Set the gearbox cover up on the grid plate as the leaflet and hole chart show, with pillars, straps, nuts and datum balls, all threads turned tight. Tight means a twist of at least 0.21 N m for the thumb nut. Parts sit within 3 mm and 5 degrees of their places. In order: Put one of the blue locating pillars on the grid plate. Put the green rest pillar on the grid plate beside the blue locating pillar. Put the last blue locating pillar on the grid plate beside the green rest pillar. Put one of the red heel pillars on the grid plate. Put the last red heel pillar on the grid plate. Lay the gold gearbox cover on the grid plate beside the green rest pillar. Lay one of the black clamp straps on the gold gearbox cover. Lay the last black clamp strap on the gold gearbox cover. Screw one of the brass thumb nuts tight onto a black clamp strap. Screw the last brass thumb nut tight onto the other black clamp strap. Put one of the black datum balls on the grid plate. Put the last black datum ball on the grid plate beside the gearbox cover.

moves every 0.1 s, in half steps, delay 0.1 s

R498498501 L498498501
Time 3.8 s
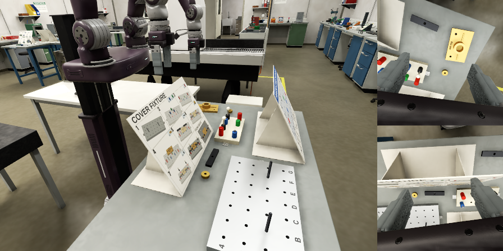C530 R478552437501600500521500598094e429447454 L507566506500600499521501598094e467458531

R496492502 L496492502
R496480502e498482501 L496480502e498482501
R496464502e500466500 L496464502e500466500
R499454503e500456500 L498454501e500456500
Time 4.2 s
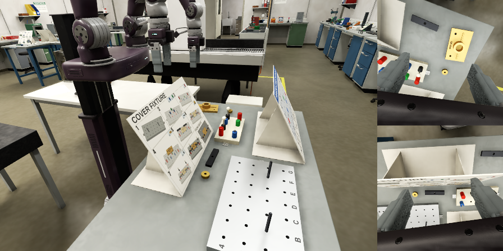C530 R477549437501600500521499598094e428445454 L507563506500600499521501598094e466456531

R499454503e500458500 L498456501e500458500
R498464501e505460497 L499464503e504462498
R498482501e505476497 L499480503e505478497
L498494501
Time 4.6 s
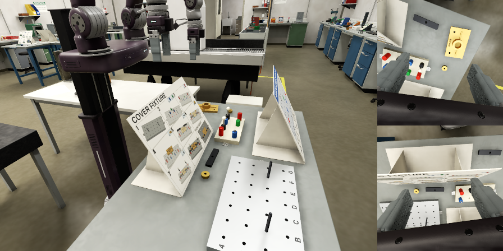C530 R477541437501600500521499598094e429436454 L507554507500600499521501598094e466447531

hold
hold
hold
hold
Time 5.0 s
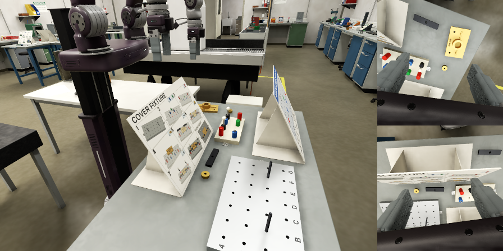C530 R478541437501600500521499598094e429436454 L507554506500600499521501598094e467446531

B504497502
B511491506
B521484511
B530477516
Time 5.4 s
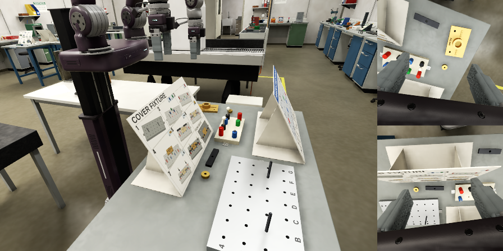C530 R480540436501600500519500598094e431436452 L508554506501600499520501598094e468446529

B539472520
B545467523
B550463525
B552461527
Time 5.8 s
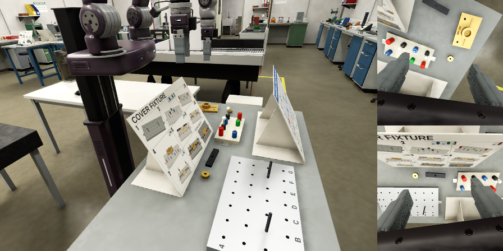C530 R499541424501600500513500599094e447436439 L524554495500600499514501599094e480446519

B553461528
B553462527
B550464525
B545467523
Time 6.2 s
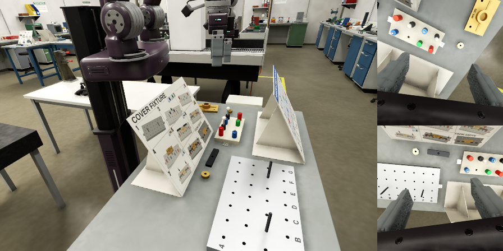C530 R525541411500600501505499600094e472436422 L544554484500600499506501600094e498446504

B538472520
B530478515
B521484511
B511491506
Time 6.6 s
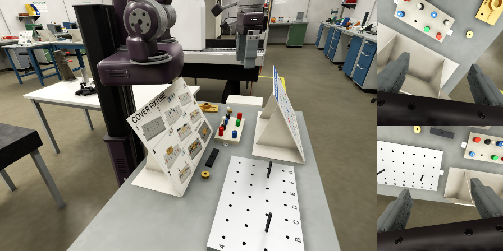C530 R544541404500600501500499600094e490435411 L558554478500600500501500600094e512446495

hold
hold
hold
hold
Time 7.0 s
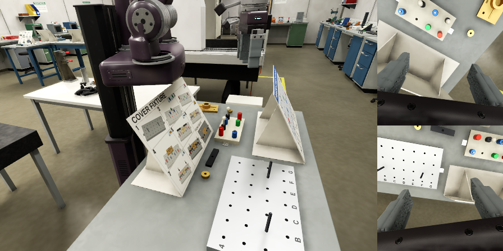C530 R544540404501600501499500600094e493435409 L558554478501600499500501600094e514446493

hold
hold
hold
hold
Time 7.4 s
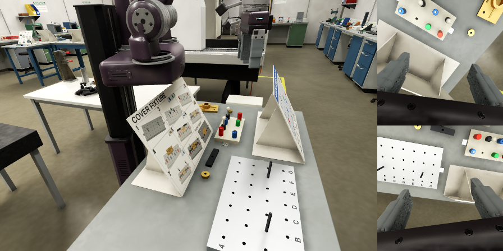C530 R545541403500600501499499600094e494436409 L559554477500600499500501600094e515446493

hold
hold
R515494503500486498500
R530488503501472494500
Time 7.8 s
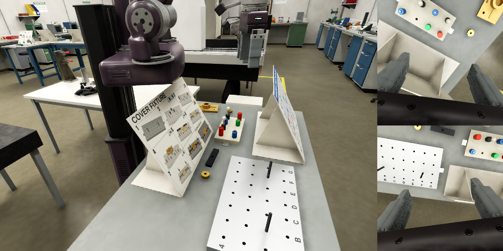C530 R545540404501600501498499600094e494436409 L559554477501600499500501600094e514446493

R536486506502466493500
R534486506502466493500
R534486506500468492500
R532484507502468491500
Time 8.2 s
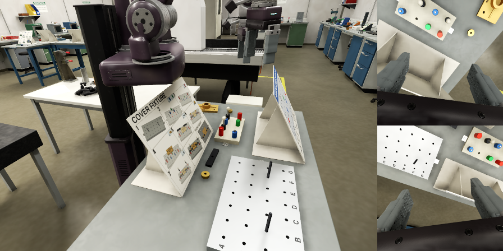C530 R553538405505600502474499596094e497436409 L559554477500600499500501600094e514446493

R532484507502466493500
R534486504502466493500
R536488506504468493500
R534486506504468493500
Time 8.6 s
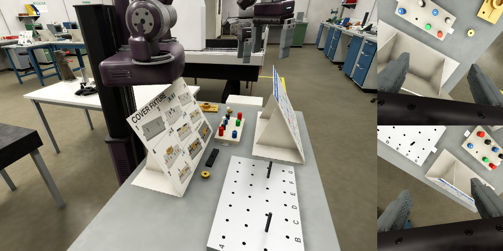C530 R561535406509599506451499587094e499437409 L559554477501600499500501600094e514446493

R532484507504466493500
R532484507505466495500
R532486507505468495500
R534486506505468495500
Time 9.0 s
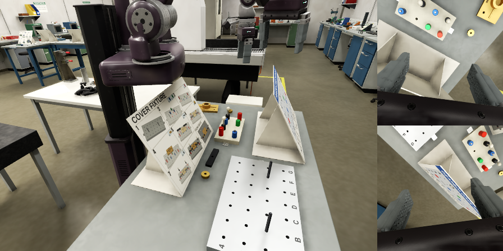C530 R569532407511599512431499572094e503438408 L559554477501600499500501600094e514446493

R532486507505468495500
R529488507505470495500
R515492504503482495500
R505494503501494498500
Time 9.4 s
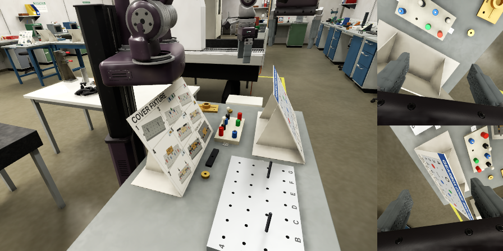C530 R576530408511598517416499554094e508440407 L559554477500600499500501600094e514446493

hold
hold
hold
hold
hold
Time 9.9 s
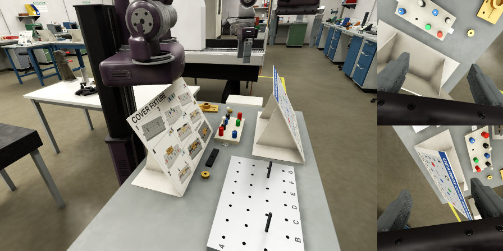C530 R576530408511598518416499554094e509441406 L559554477500600499500501600094e514446493

R496498501
hold
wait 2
R485518516495498503460 L486498526
R472540529489496507460 L472498552
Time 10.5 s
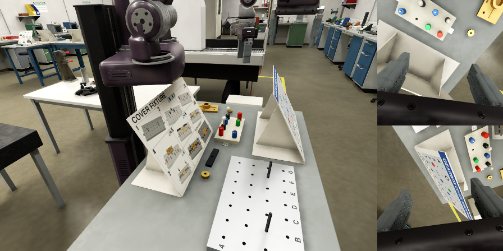C530 R576530408511598518416499554094e508440406 L559554477500600499500501600094e514446493

R461558544487494507460 L459498578
R454570555487492505483 L451498594
R450576557487492505500 L448498601
R452576555489492507500 L448498599
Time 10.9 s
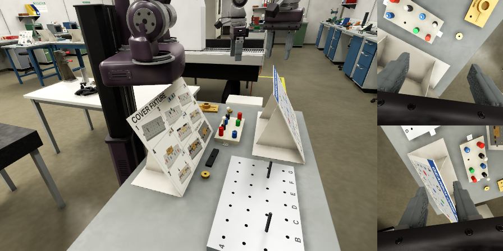C530 R569542417505599510414500550042e510442411 L552554492501600499500501600094e509443500

R453580553489492507500 L447498597
R455584550489492505500 L448498599
R460586547494492501500 L448498599
R461588544498492500500 L446498600
